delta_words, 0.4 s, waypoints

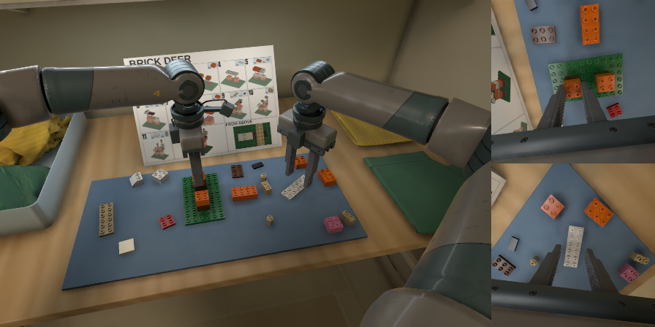R 133 532 541, 0 100 0, 70 0 -71, 48. L -125 526 538, 0 100 0, 21 0 -98, 31. Camera 585, 0 67 74, 100 1 0

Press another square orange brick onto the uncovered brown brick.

R right 0 L right 1 down 2 away 2 tipaway 0 close 31
